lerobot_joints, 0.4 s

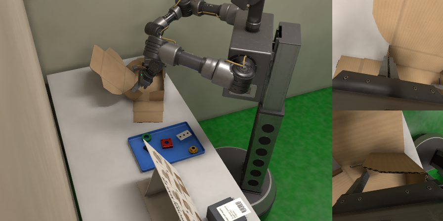R joints 85 24 -108 84 -65 3 45, 551 -184 16, -3 12 -99, -97 -25 0, 110. L joints 99 -6 -126 91 -68 -26 24, 602 52 86, 59 15 -80, 25 -97 0, 3. Torso joints 712. Base. Camera 86 1541 1370, 16 -72 -68, -97 -23 1
{"right_j1.pos": 85.3, "right_j2.pos": 24.4, "right_j3.pos": -107.6, "right_j4.pos": 83.8, "right_j5.pos": -65.3, "right_j6.pos": 2.9, "right_j7.pos": 45.1, "right_grip.pos": 100, "left_j1.pos": 99.1, "left_j2.pos": -6.4, "left_j3.pos": -125.7, "left_j4.pos": 90.9, "left_j5.pos": -67.6, "left_j6.pos": -25.8, "left_j7.pos": 24.2, "left_grip.pos": 2, "t1.pos": 711.6, "forward.pos": 0.0, "left.pos": 0.0, "turn_left.pos": 0.0}

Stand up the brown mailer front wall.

{"right_j1.pos": 84.6, "right_j2.pos": 23.0, "right_j3.pos": -108.3, "right_j4.pos": 80.4, "right_j5.pos": -65.9, "right_j6.pos": 5.2, "right_j7.pos": 43.6, "right_grip.pos": 100, "left_j1.pos": 95.3, "left_j2.pos": -10.6, "left_j3.pos": -127.0, "left_j4.pos": 95.3, "left_j5.pos": -71.0, "left_j6.pos": -28.6, "left_j7.pos": 33.7, "left_grip.pos": 0, "t1.pos": 710.8, "forward.pos": -0.1, "left.pos": 0.0, "turn_left.pos": 0.0}
